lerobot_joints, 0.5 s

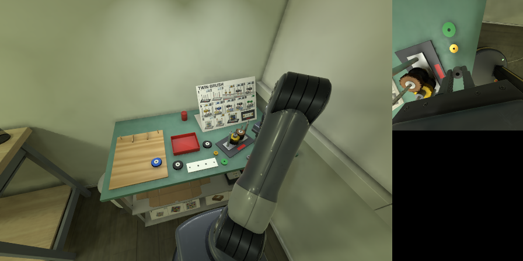R joints 44 42 83 0 55 27, 405 -330 920, -1 1 -100, -94 -33 0, 23. Torso joints 516. Base. Head -16 46. Camera 18 130 1543, 67 -19 -72, -28 -96 0
{"j1.pos": 43.8, "j2.pos": 42.1, "j3.pos": 83.1, "j4.pos": 0.1, "j5.pos": 55.2, "j6.pos": 26.7, "grip.pos": 21, "t1.pos": 516.4, "forward.pos": 0.0, "left.pos": 0.0, "turn_left.pos": 0.0, "pan.pos": -16.0, "tilt.pos": 46.0}

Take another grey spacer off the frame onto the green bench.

{"j1.pos": 43.8, "j2.pos": 50.8, "j3.pos": 84.6, "j4.pos": 0.2, "j5.pos": 45.0, "j6.pos": 27.0, "grip.pos": 14, "t1.pos": 516.5, "forward.pos": 0.0, "left.pos": 0.0, "turn_left.pos": 0.0, "pan.pos": -16.1, "tilt.pos": 45.9}
